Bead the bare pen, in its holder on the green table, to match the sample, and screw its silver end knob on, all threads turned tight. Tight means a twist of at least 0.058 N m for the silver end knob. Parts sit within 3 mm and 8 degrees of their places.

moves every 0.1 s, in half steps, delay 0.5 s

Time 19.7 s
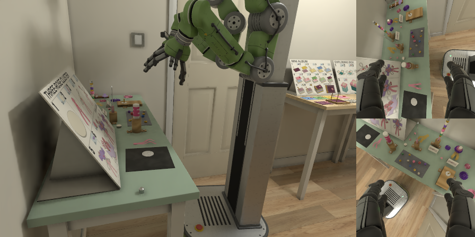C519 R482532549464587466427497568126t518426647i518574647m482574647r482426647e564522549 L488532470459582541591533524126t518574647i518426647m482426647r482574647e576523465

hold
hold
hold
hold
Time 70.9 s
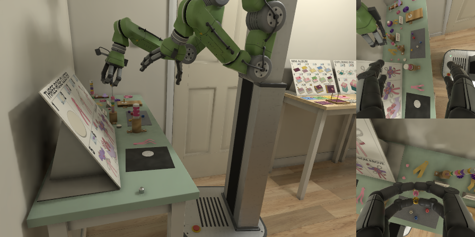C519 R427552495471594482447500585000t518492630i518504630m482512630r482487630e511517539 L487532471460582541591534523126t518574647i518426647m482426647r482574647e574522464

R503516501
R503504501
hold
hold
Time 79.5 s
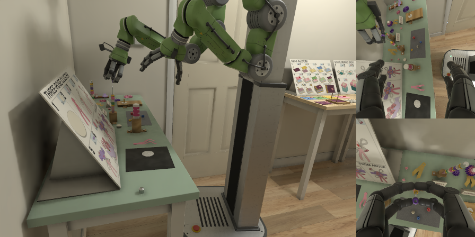C519 R428547496464591481455500589000t518492630i518505630m482513630r482487630e515516540 L486532471460582541591534523126t518574647i518426647m482426647r482574647e575521464

R495518498
R498514501
R503514501
R503516501
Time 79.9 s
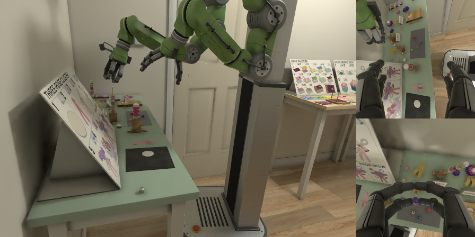C519 R428547496464591481455501589000t518492630i518505630m482513630r482487630e515516541 L487532471460582541591534523126t518574647i518426647m482426647r482574647e575521464

R503530501
R501542502
R501536502
R501520502
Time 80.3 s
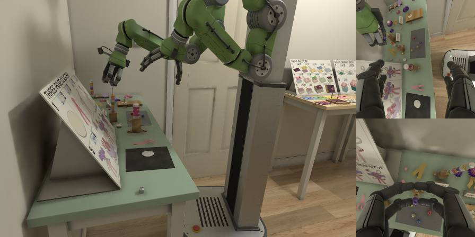C519 R427551495464591481455501589000t518492630i518505630m482513630r482487630e515517540 L486532471460582541591534523126t518574647i518426647m482426647r482574647e575521464

R503506501
hold
hold
hold
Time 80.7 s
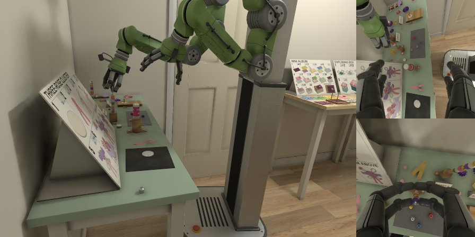C519 R427559496464592481455501589000t518492630i518505630m482513630r482487630e516518541 L487532471460582541591534523126t518574647i518426647m482426647r482574647e575521464

hold
hold
Rt500501499
R503500501t500498499i500502499m500500499r500500499
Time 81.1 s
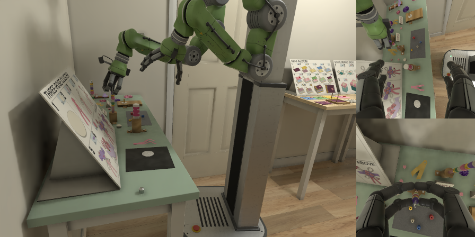C519 R427560496464591481455501589000t518492630i518505630m482513630r482487630e517519541 L487532471460582541591534523126t518574647i518426647m482426647r482574647e575521464

Rt500492501i500510500m500503500r500497500
Rt500489502i500515500m500506500r500495500
Rt500491500r500495500
hold
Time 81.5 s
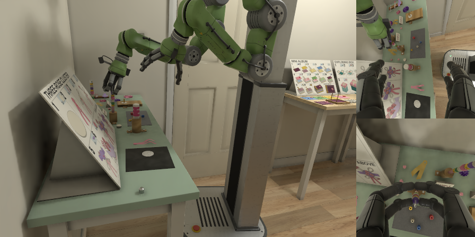C519 R427560495464591481455501589000t518492630i518505630m482513630r482487630e517519541 L486532471460582541591534523126t518574647i518426647m482426647r482574647e575521464

Rt500499499r500498500
Ri500500501
R501496502
R501484502i500499500
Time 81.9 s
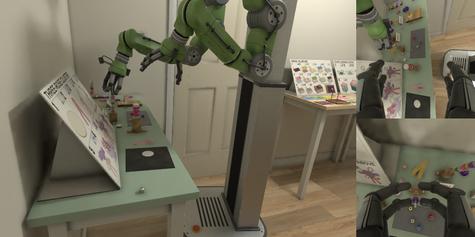C519 R427561495464591481455501589016t518483632i518515630m482516630r482484630e517519541 L487532471460582541591534523126t518574647i518426647m482426647r482574647e575521464

R502464499
R502436499e487490493
R505420502500498500500e486486494
R528450510502494499500e507496505
R550500517502490499500e537514519
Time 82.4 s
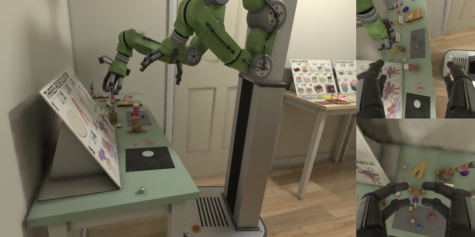C519 R427560496464591481455501589023t518481630i518519631m482519631r482481630e517519541 L487532471460582541591534523126t518574647i518426647m482426647r482574647e575521464

R558546519502490499500e553528528
R556576516502488499500e559532530
R553588515500488500500
R551590516500488500500
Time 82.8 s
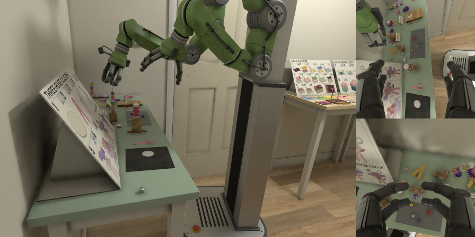C519 R427548495464591481454501589022t518481630i518519631m482519631r482481630e515517540 L487532471460582541591534523126t518574647i518426647m482426647r482574647e574521464

R551590516500486500500
R551588516500486500500
R546576514500490500500
R538562512500492500500
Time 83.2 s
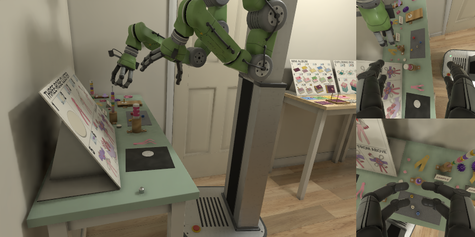C519 R438556499466592479448500585022t518481630i518519631m482519631r482481630e525522545 L487532471460581541591534523126t518574647i518426647m482426647r482574647e574522464

R524540508
R514520504500498500500
R505506502
hold
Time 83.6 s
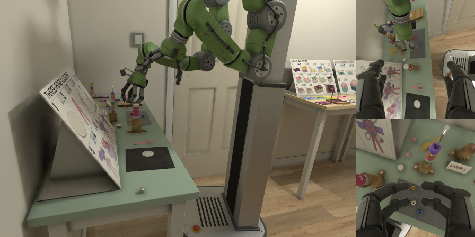C519 R449575502468592476439500580022t518481630i518519631m482519631r482481630e537526551 L487532471460582541591534523126t518574647i518426647m482426647r482574647e574522464

hold
R503510501
R503522501
R501530502
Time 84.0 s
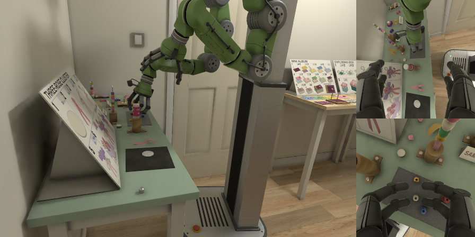C519 R455585503469592475436500577022t518481630i518519631m482519631r482481630e542528554 L487532471460582541591534523126t518574647i518426647m482426647r482574647e574522464

R501530502
R501522502
R503514501498500501500
hold
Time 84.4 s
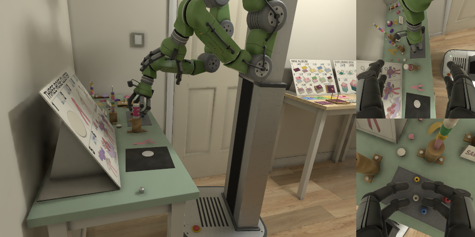C519 R455586503469592475436500577022t518481630i518519631m482519631r482481630e543528554 L487532471460582541591534523126t518574647i518426647m482426647r482574647e574522464

hold
hold
Rt500503500i500497500m500498501r500502501
Rt500505500i500495500m500496501r500504501
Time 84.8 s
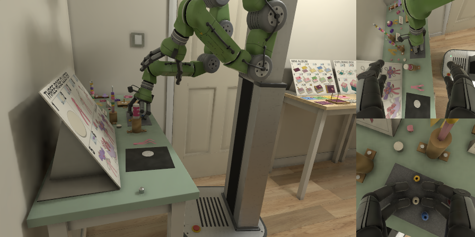C519 R455592504469592475436500577022t518481630i518519631m482519631r482481630e542528554 L487532471460582541591534523126t518574647i518426647m482426647r482574647e574522464

Ri500495500
Rt500504500i500495500m500495500r500505500
Rt500503500i500495500m500495500r500505500
Rt500503500i500495500m500495500r500505500
Rt500503500i500495500m500500501r500500501
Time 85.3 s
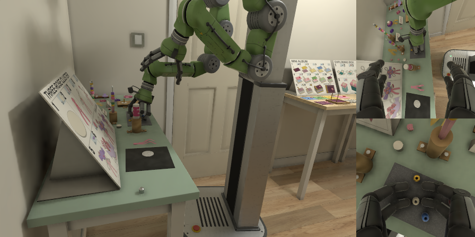C519 R455593504469592474436500577021t518481630i518518631m482519630r482481630e543528554 L487532471460582541591534523126t518574647i518426647m482426647r482574647e574522464

Rt500503500i500495500m500501500r500499500
Rt500504500i500495500
Rt500504500i500496500
Rt500504500
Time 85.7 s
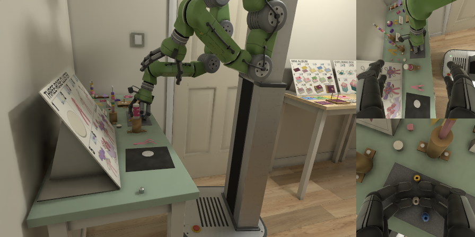C519 R455593504469592474436500577010t518487631i518512631m482514630r482486630e543528554 L487532471460581541591534523126t518574647i518426647m482426647r482574647e574522464

Rt500504500
R502498499t500500499i500497498m500498500r500502500
R502486499t500500498i500496497m500497499r500503499
R500470500t500501498i500495497m500496499r500504499
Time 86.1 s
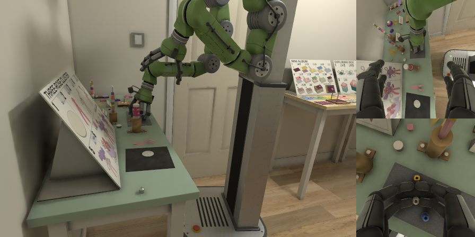C519 R455593504469592474436500577000t518490631i518507631m482514630r482486630e543528554 L487532471460581541591534523126t518574647i518426647m482426647r482574647e574522464

R493450499
R485434497
R476416492500502500500
R469402489
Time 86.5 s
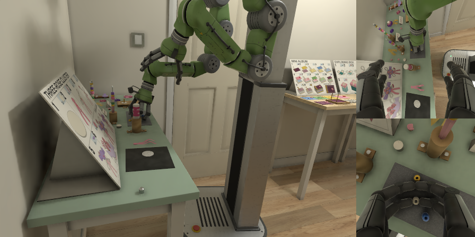C519 R455592504469592474436500577000t518492631i518506631m482514630r482486630e543528554 L487532471460582541591534523126t518574647i518426647m482426647r482574647e574522464

R465394489502502499500
R463394490502504499500
R454402486
R441414482499502498500
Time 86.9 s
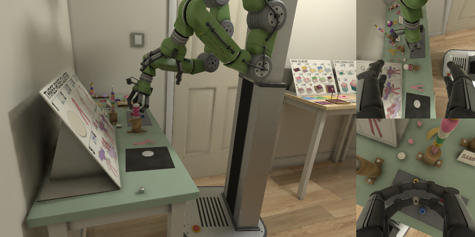C519 R453581503469591474436500577000t518492630i518504630m482513631r482487630e542527554 L487532471460582541591534523126t518574647i518426647m482426647r482574647e574522464

R431440480499502498500
R432468479500504500500
R453486484
R476494492
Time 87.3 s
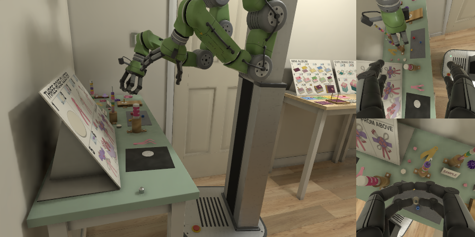C519 R445558501468591475438500579000t518492630i518504630m482513631r482487630e533523549 L487532471460582541591534523126t518574647i518426647m482426647r482574647e574522464

Ri500497498
Rt500501499
hold
hold
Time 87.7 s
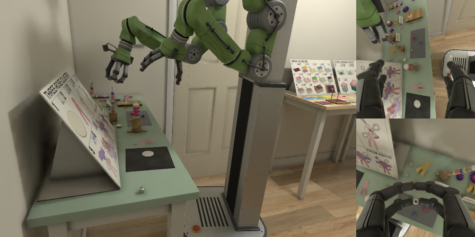C519 R430547496468592476440500580000t518492630i518504630m482513631r482487630e517517542 L486532471460582541591534523126t518574647i518426647m482426647r482574647e574522464

hold
R495508496
R492516493
R495516496
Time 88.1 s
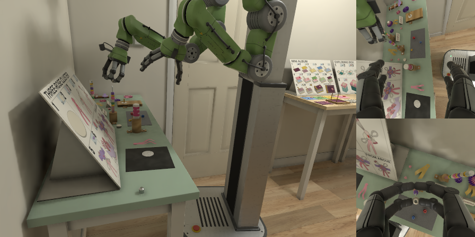C519 R429547496468592476440500580000t518492630i518504630m482513631r482487630e514516541 L487532471459581541591534523126t518574647i518426647m482426647r482574647e574522464

R502514499
R503512501
R503512501
R501520502
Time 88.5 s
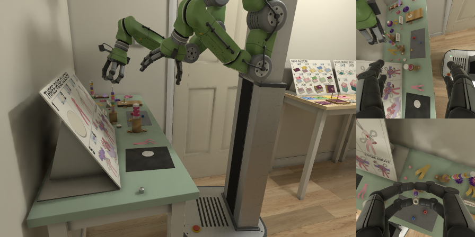C519 R428549495468592476440500580000t518492630i518504630m482513631r482487630e514516541 L486532471460582541591534523126t518574647i518426647m482426647r482574647e574522464

R501528502
R503524501
R503514501i500498498
Rt500501499
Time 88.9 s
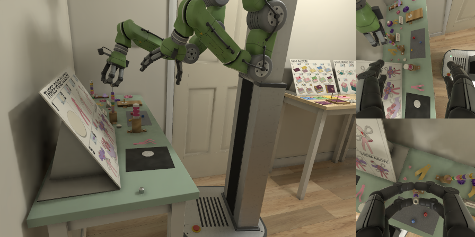C519 R427552495468592476440500580000t518492630i518504630m482513631r482487630e514516541 L487532471460582541591534523126t518574647i518426647m482426647r482574647e574522464

R503500501
Ri500498499
hold
hold
